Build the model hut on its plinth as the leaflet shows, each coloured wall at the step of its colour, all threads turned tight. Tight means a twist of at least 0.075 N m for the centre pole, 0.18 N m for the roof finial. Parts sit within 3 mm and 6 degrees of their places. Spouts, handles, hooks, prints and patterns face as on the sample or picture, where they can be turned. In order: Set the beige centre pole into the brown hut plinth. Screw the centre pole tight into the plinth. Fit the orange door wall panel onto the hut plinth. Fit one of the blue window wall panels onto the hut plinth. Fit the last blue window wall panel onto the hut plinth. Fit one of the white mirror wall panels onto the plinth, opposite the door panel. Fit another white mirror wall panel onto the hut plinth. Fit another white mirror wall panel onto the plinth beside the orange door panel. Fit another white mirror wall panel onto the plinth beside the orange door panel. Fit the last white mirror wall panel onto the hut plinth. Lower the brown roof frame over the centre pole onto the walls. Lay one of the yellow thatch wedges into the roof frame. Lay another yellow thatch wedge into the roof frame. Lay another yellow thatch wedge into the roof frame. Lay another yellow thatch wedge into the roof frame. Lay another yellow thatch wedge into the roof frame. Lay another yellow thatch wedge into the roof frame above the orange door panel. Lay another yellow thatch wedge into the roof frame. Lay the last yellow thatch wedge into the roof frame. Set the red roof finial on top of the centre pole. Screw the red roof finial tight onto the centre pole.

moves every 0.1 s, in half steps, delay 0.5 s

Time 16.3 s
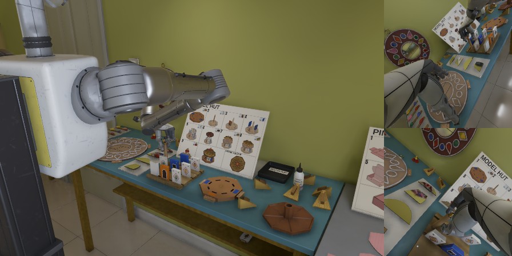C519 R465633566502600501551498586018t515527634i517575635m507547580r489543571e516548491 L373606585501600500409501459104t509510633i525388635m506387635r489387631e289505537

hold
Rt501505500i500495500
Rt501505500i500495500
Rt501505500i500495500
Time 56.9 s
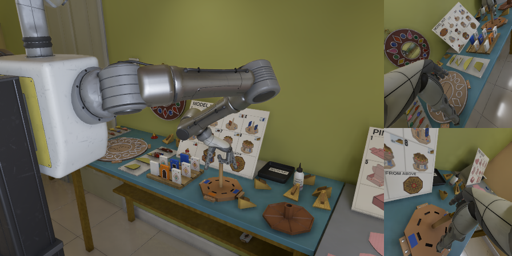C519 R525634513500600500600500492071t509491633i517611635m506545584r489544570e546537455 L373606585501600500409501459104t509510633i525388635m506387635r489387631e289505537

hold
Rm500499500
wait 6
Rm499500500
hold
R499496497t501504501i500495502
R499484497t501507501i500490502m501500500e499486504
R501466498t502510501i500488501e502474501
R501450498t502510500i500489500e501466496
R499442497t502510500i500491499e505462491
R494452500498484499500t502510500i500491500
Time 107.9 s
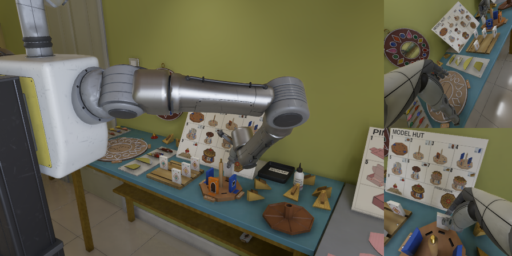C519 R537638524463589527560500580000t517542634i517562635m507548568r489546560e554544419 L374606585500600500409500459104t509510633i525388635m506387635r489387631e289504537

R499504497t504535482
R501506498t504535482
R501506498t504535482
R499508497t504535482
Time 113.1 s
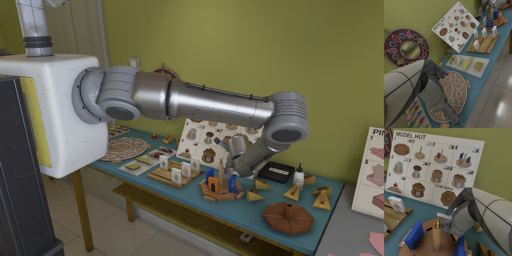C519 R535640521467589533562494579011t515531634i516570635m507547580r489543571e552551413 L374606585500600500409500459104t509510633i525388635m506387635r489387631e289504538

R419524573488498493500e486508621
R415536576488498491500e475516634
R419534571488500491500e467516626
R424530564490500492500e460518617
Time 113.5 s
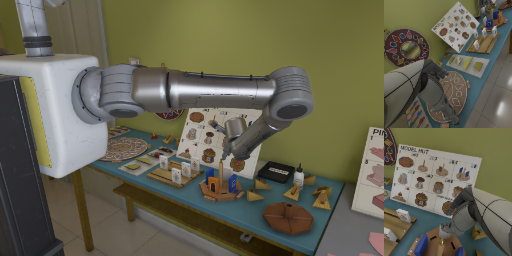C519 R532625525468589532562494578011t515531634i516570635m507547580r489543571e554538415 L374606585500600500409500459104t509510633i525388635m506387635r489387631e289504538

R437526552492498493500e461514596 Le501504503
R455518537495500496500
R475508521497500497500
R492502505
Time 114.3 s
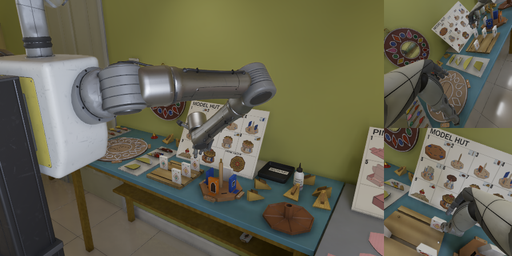C519 R503636550476595518560500580011t515531634i516570635m507547580r489543571e544540458 L373606585500600500409500459104t509510633i525388635m506387635r489387631e289505537

R499520497
R499526497501500503500
R501526496
R501518496
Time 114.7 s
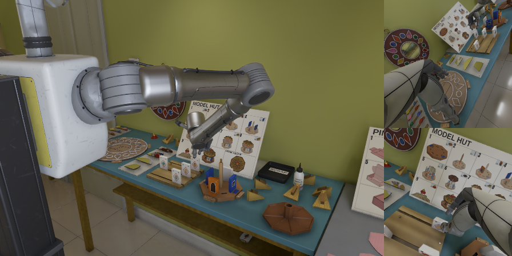C519 R502636551476596517560500580011t515531634i516570635m507547580r489543571e543540460 L374606585500600500409500459104t509510633i525388635m506387635r489387631e289505537

hold
hold
hold
hold
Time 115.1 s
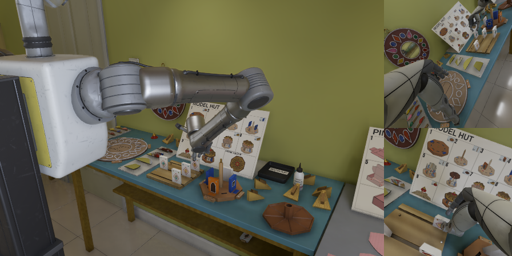C519 R502640551476595518560501580011t515531634i516570635m507547580r489543571e543544460 L373606585500600500409500459104t509510633i525388635m506387635r489387631e289505537

hold
hold
R503498497
hold
hold
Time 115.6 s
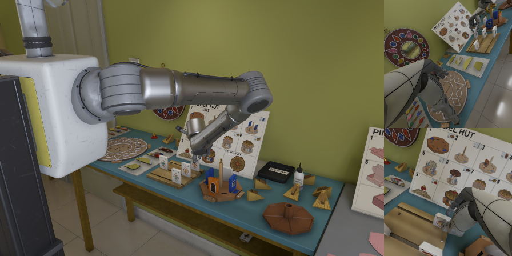C519 R502642551475595518560500580011t515531634i516570635m507547580r489543571e542546459 L373606585500600500409500459104t509510633i525388635m506387635r489387631e289505537

hold
Rt501504500i500498500
Rt501505500i500496500
Rt501505500
Rt501505500i501496500
Rt501504500i501496500
Rt501504500i501496500
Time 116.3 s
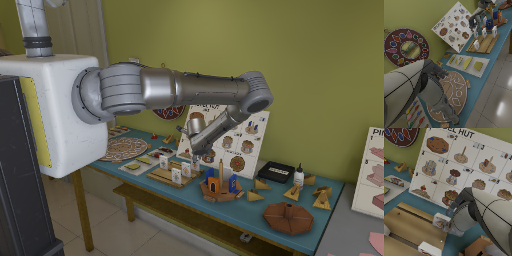C519 R503642550475595518560500580011t515532634i516570635m507547580r489543571e543546459 L373606585500600500409500459104t509510633i525388635m506387635r489387631e289505537

Rt501504500i500496500
Rt501507498i501493498
Rt502522491i503479491m500500497r500501497
Rt504534483i506468483r500500497
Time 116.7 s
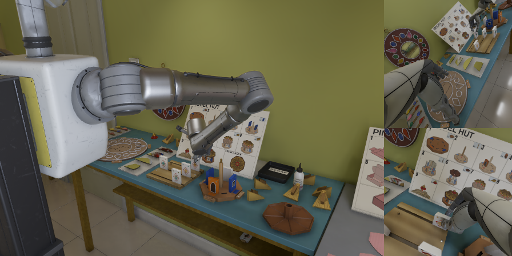C519 R503642550475595518560500580002t516538634i517565635m507547580r489543571e543546459 L373606585500600500409500459104t509510633i525388635m506387635r489387631e289505537

Rt504536481i507466481m500500496r500500497
Rt504537480i507465480m500500497r500500497
Rt504536481m500500497r500500497
Rt504536481m500500497r500500497
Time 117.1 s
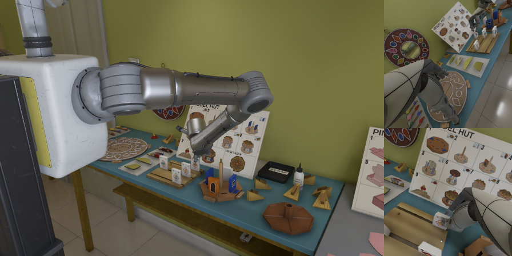C519 R503642550475595518560500580000t517540635i517563636m507547580r489543571e543546459 L373606585500600500409500459104t509510633i525388635m506387635r489387631e289505537

R499490497t504536481m500500497r500501497e497490509
R499474497500498500500t504536481m500500497r500501497
R509460493500486500500t504536481m500500497r500501497
R524458481500468500500t504536481m500500497r500501498
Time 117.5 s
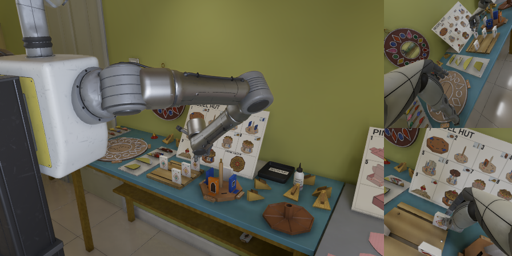C519 R503642550475595518560500580000t517542634i518562635m507547575r489544567e543546459 L373606585500600500409500459104t509510633i525388635m506387635r489387631e289505537

R537458475500450500500t504536481m500501497r500501498
R543464469500438500500t504536481r500501499
R548466468500432500500t504536481r500501499
R548468466500430500500t504536481
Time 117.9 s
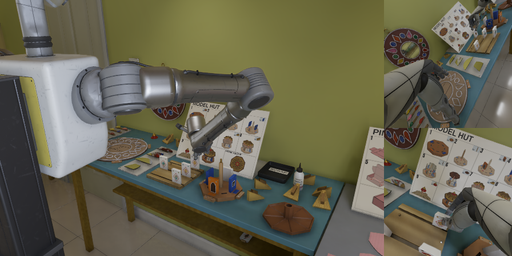C519 R502640551475595518560500580000t517542634i518562635m507547572r489545563e543544460 L374606585500600500409500459104t509510633i525388635m506387635r489387631e289505537

R548466468500430500500t504536481
R546466468499430502500t504536481e494468511
R546468468497430501500t504536481e492482516
R546472466498430499500t504536481e489498530
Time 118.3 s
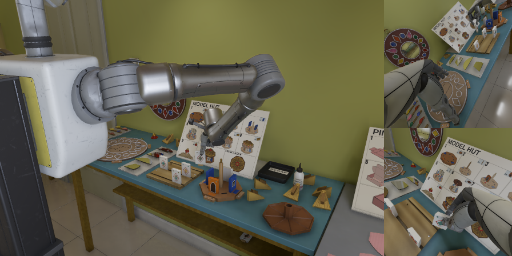C519 R510631545471595507524500597000t517542634i518562635m507548568r489546560e547534451 L374606585500600500409500459104t509510633i525388635m506387635r489387631e289505537

R546476468500430500500t504536481
R544484467500430500500t504536481i507464480e486526538
R542490466497430501500t504536481e484542545
R544494467498430499500t504536481
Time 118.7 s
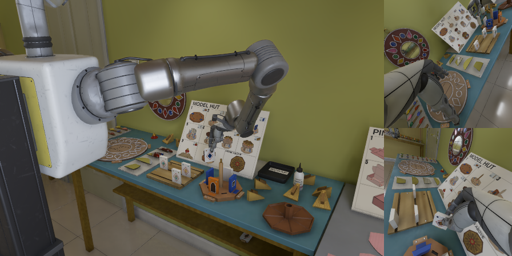C519 R519624538471596492473500596000t517542634i518562635m507548568r489546560e548524449 L373606585500600500409500459104t509510633i525388635m506387635r489387631e289505537

R544498467498430499500t504536481e475550553
R543500464498430499500t504536481
R541500464498430499500t504536481
R540500466498430499500t504536481
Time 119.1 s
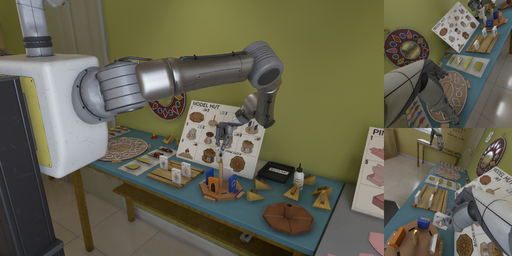C519 R529620531479596480429499571000t517542634i517562635m507548568r489546560e546525454 L374606585500600500409500459104t509510633i525388635m506387635r489387631e289505537

R535520468496438499500t504536481e464558547
R523548477496456499500t504536481
R506566483498474499500t504536481
R489564490t504536481
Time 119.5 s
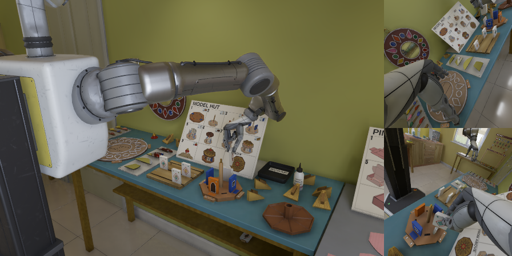C519 R539620524492596473404499527000t517542634i517562635m507548568r489546560e542533462 L374606585500600500409500459104t509510633i525388635m506387635r489387631e289505537

R477552492t504536481
R471538492t504536481
R479524494t504536481
Rt504536481
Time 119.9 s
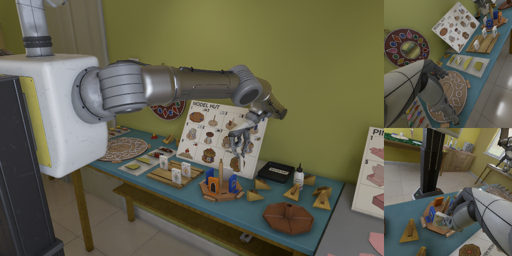C519 R546626519503596471401500488000t517542634i517562635m507548568r489546560e536543470 L373606585500600500409500459104t509510633i525388635m506387635r489387631e289505537

R497500497t504536481
R499498496t503536481
Rt503536481
Rt503536481
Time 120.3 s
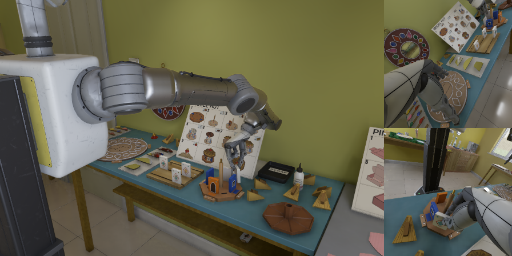C519 R542636518504596471401500486000t517542634i517562635m507548568r489546560e534550472 L374606585500600500409500459104t509510633i525388635m506387635r489387631e289505537

Rt503536481
R498498495t503536481
Rt503536481
Rt503536481
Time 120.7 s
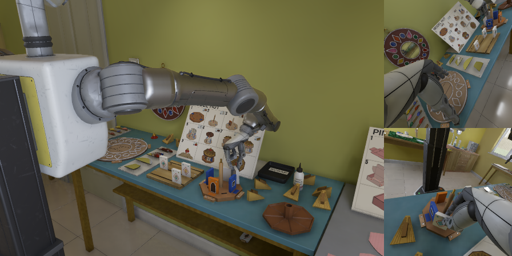C519 R541638518504596471401500486000t517542634i517562635m507548568r489546560e534551472 L374606585500600500409500459104t509510633i525388635m506387635r489387631e289505537

Rt503536481
Rt503536481
Rt503536481
R495496496499500504500t503536481
R491496497495502507500t503536481
R489498496495502507500t503536481
R491498497498502506500t503535481
R494500498499500504500t503535481
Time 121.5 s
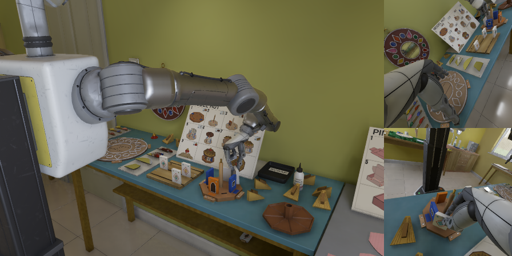C519 R541638518504596471401500486000t517542634i517562635m507548568r489546560e534550471 L374606585500600500409500459104t509510633i525388635m506387635r489387631e289505537

R498504495t503535481
R498506495t503535482
R499506496t503535482
R499506496t503536482
